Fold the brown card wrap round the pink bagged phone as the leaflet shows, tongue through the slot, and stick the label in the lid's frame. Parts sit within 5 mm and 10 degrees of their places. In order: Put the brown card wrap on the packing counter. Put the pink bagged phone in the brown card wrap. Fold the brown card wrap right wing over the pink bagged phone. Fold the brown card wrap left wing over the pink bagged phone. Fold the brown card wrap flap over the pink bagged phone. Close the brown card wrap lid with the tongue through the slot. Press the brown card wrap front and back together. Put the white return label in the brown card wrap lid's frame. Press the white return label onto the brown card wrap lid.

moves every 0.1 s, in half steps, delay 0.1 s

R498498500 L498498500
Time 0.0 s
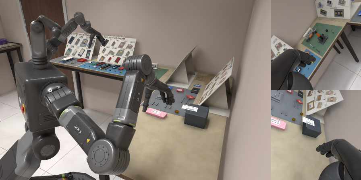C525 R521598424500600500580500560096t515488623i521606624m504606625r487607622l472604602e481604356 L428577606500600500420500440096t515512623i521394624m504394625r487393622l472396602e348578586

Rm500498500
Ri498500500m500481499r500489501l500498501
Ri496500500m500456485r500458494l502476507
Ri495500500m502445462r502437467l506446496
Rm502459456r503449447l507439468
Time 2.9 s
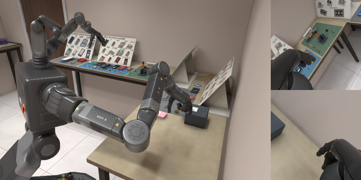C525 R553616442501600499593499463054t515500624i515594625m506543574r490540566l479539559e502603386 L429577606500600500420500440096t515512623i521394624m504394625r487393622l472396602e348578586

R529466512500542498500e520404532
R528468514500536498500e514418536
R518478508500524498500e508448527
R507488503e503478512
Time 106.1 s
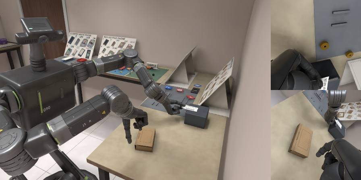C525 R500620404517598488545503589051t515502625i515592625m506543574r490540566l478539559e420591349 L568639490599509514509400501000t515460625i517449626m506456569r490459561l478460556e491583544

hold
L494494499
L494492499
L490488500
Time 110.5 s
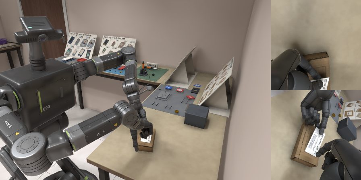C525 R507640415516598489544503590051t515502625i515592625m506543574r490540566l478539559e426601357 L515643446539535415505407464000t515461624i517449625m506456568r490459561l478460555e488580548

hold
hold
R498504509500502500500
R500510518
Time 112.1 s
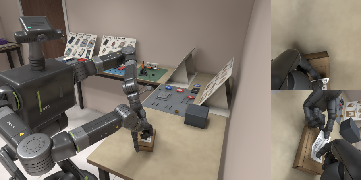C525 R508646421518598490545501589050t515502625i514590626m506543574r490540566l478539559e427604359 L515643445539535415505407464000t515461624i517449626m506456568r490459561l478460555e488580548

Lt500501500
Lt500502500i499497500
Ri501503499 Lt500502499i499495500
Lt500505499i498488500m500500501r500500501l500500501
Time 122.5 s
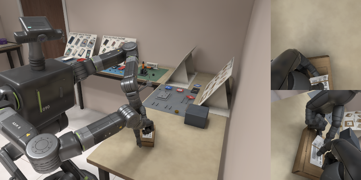C525 R510647431521598498538493592052t515502625i514594624m506543574r490540566l478539559e430608364 L515643452543564436507427432005t515467624i515438626m506456574r490460566l479461559e493570536

L499500506518500498500
L500498508516498498500
Ri502493502 L500498510512498497500
Ri502492502 L500498510508500498500i500501500
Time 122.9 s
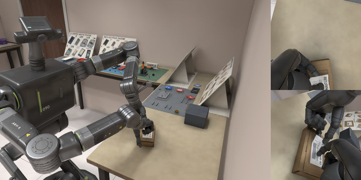C525 R510647431521598498538493592052t515502625i515594624m506543574r490540566l478539559e430608365 L515644454545570444507435425005t515467624i515439626m506456574r490460566l479461559e494568532

L500498510
Ri502492501 L499498506
L499498502
hold
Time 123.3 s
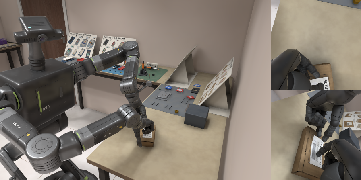C525 R510647431522598498538493592052t515502625i515593625m506543574r490540566l478539559e430608365 L515644456545571445506437423005t515467624i515439626m506456574r490460566l479461559e493568532

hold
R497510497i502492501 L501492512498500500500
R496504501 L502484526494500499500
R497492505491502504500i502491501 L501470541488500501500e473524576
R496482511487502505500i501491501 L496454546484500502500t500502500i500497500e462528591
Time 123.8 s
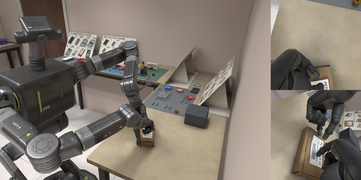C525 R511647432521598497539494592051t515502625i515592625m506543574r490540566l478539559e431607365 L516642459545569443506434425005t515467624i515439626m506456574r490460566l479461559e490571541

R500478525485502506500 L486434546482500502500t500507500i500493500
R501478541485502506500i499501500 L476420538482500502500
R503484549487502505500i499506500 L472416529488500501500
R505492548491502504500i499507499e527464547 L472422521
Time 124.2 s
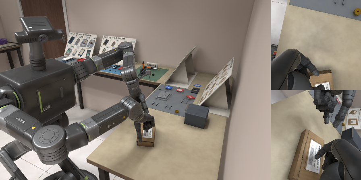C525 R511644438517598488540505591048t515502625i516585626m506543574r490540566l478539559e436601372 L513629468544562435507426433014t515473624i516433626m506456574r490460566l479461559e481574557

R503504532495502503500e518470533 L480442511
R501512512e508484515 L489464505
R498516499i500501500 L496482501
R497514497
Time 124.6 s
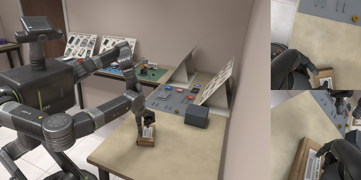C525 R512645443515598484541509591051t515502625i515591625m506543574r490540566l478539559e438597376 L510618470544562435507425434015t515474624i516433626m506456574r490460566l479461559e479573559

R497512495
R496514493
hold
Ri501500500
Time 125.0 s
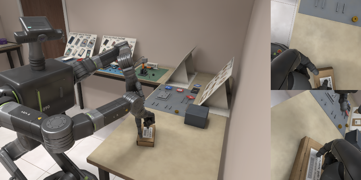C525 R511646443516598486541507591051t515502625i514592625m506543574r490540566l478539559e438598375 L510618471544562435507425434015t515474624i516433626m506456574r490460566l479461559e479573559

R500498498
R497482497
R486460475498500500500 L498498499
R471438445501500498500 L496496499500500500500
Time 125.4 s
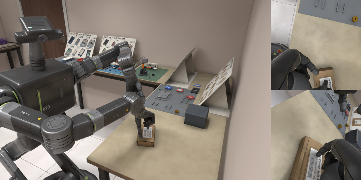C525 R511644442515598485541508591051t515502625i515592625m506543574r490540566l478539559e438596374 L510618471544562435508425434015t515474624i516433626m506456574r490460566l479461559e479573559

R458424415503500497500e457468422
R453418402506498499500e448466418
R457426411506498499500e451480431
R468442434e462494453
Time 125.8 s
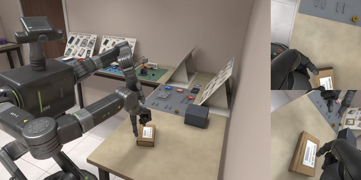C525 R504629425517598488541504591051t515502625i515592625m506543574r490540566l478539559e428591358 L510618470544562435507425434015t515474624i516433626m506456574r490460566l479461559e479573559

R482468465
R493486487
hold
hold
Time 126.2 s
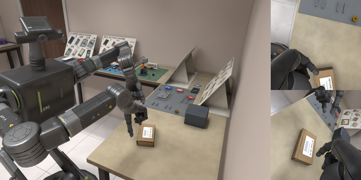C525 R501624419517598489540504591051t515502625i515592625m506543574r490540566l478539559e425591355 L510618471544562435508425434015t515474624i516433626m506456574r490460566l479461559e479573559

hold
hold
hold
hold
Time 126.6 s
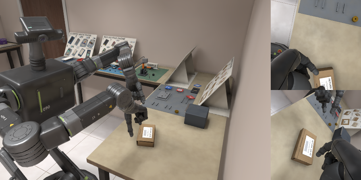C525 R501624419517598489540504591051t515502625i515592625m506543574r490540566l478539559e425591355 L510618471544562435508425434015t515474624i516433626m506456574r490460566l479461559e479573559

hold
hold
hold
hold
